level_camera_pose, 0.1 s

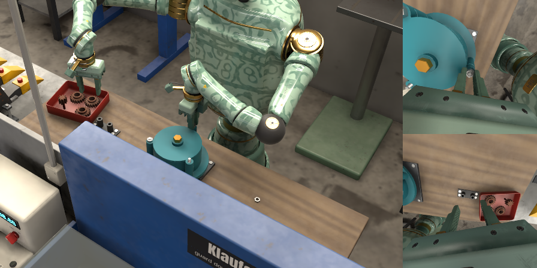R -344 1183 1379, 0 100 0, -98 0 19, 48. L 6 1250 1294, -1 100 -1, 52 1 85, 16. Base. Camera 1404, 2 71 71, 100 -3 0
R414796595500600500402500519048 L502812574499600499552501585016 B500500500

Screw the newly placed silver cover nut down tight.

L501813574499600499584501555000
